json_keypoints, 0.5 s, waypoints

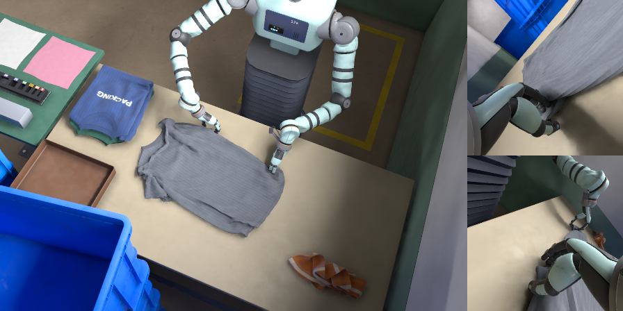R 475 -179 816, 0 0 -100, 4 100 0, 43, tips 13 12 104, 18 67 105, 3 67 105. L 551 157 819, 0 0 -100, -100 1 0, 28, tips 13 -19 105, 18 -60 105, 3 -60 105. Base. Camera 1520 261 2671, -45 -14 -88, -37 93 5
{"right": {"points": [474.6, -179.3, 935.6, 473.4, -210.4, 815.5, 475.8, -147.5, 815.7], "thumb": [12.7, 11.7, 104.1], "index": [17.7, 67.2, 104.8], "middle": [3.3, 67.4, 105.0]}, "left": {"points": [551.3, 156.4, 939.2, 527.0, 156.9, 819.3, 575.0, 156.6, 819.2], "thumb": [12.8, -19.0, 104.7], "index": [17.6, -59.7, 105.1], "middle": [3.3, -59.6, 105.4]}, "base": [0.0, 0.0, 0.000]}

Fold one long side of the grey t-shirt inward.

{"right": {"points": [477.6, -179.4, 934.2, 476.5, -210.7, 814.1, 478.9, -147.5, 814.3], "thumb": [12.8, 11.5, 104.1], "index": [17.7, 67.4, 104.9], "middle": [3.4, 67.2, 105.0]}, "left": {"points": [551.4, 156.5, 939.2, 526.9, 157.0, 819.2, 575.3, 156.7, 819.1], "thumb": [12.2, -19.1, 104.6], "index": [17.6, -59.2, 105.6]}, "base": [-0.1, 0.1, 0.000]}
